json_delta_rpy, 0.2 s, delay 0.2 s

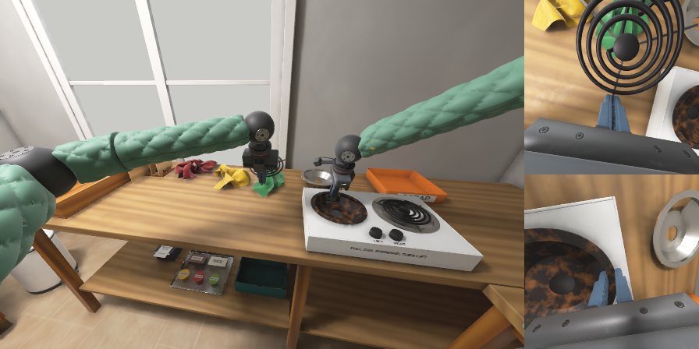R 632 -466 84, 28 -13 -95, 86 -40 31, 14. L 678 -186 158, 27 -13 -95, -43 -90 0, 2. Base. Camera 149 -30 462, 85 -25 -46, -28 -96 0

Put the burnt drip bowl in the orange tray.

{"right": {"position": {"x": 7.4, "y": -31.8, "z": 26.2}, "grip": 0.00}, "left": {"position": {"x": -0.8, "y": 0.3, "z": 0.7}, "grip": 0.00}}
